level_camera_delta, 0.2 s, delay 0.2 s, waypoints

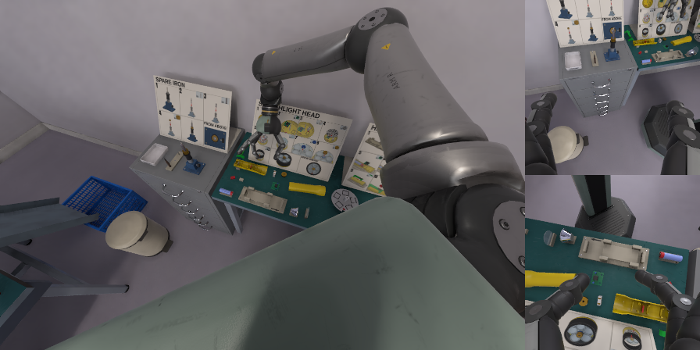R 17 529 426, -6 82 -57, -100 -4 6, 54, tips 0 -37 145, 23 103 129, 0 34 146, -23 103 129. L -611 346 133, 48 58 66, 81 0 -59, 126, tips 0 76 145, 23 -102 129, 0 -74 147, -23 -102 129. Base. Head -23 57. Camera 746, 0 84 54, 100 0 0

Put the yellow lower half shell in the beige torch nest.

R487531510515468501501t500500500i500500500m500500500r500500500 L500500500t500500500i500500501r500500501 B500500500 E503500
